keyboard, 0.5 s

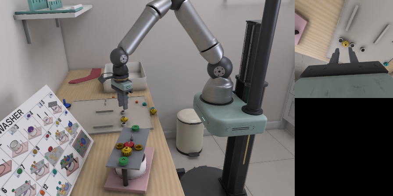R -123 464 921, 0 100 -1, -59 1 81, 30. Base. Camera 1372, -1 42 91, 100 3 0

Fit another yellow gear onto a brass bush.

> a1 f42 w5 i1 e2
